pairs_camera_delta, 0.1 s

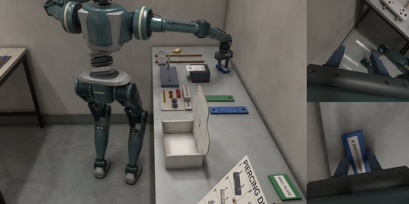R 471 -231 1955, 5 83 55, -94 23 -25, 42. L -307 -553 1997, 35 67 65, 44 49 -75, 66. Base. Camera 889, 0 -84 -55

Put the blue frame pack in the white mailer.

R: position x=-1 y=-9 z=-6 rotation rx=+0.0 ry=+0.1 rz=+0.0 grip=-2 | base forward=+0 left=+0 turn_left=+0.0
